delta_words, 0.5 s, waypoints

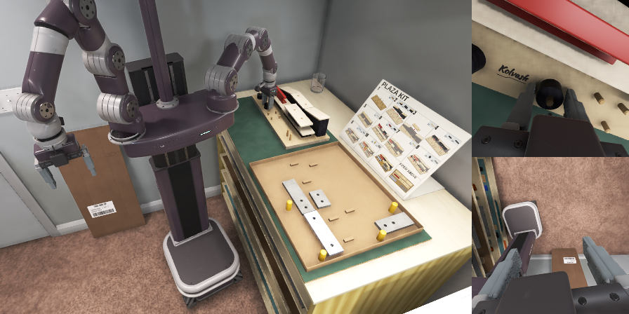R -470 567 567, 0 100 0, -88 0 -47, 94. L 162 867 1424, -1 100 0, 52 0 -86, 45. Base. Camera 919, -1 66 75, 100 2 0

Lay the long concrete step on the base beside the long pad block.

R right 0 L right 2 up 34 near 3 cw 1 B500500500
